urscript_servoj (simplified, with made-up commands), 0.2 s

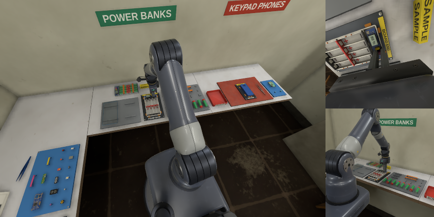R joints -1 60 69 0 51 -82, 605 12 814, 0 0 -100, 99 -11 0, 9. Torso joints 512. Base. Camera 9 132 1525, 53 -17 -83, -31 -95 0
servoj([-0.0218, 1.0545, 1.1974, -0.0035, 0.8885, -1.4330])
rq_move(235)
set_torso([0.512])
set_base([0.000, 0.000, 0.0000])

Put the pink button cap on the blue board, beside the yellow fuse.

servoj([-0.0216, 1.0559, 1.1978, -0.0041, 0.8877, -1.4328])
rq_move(200)
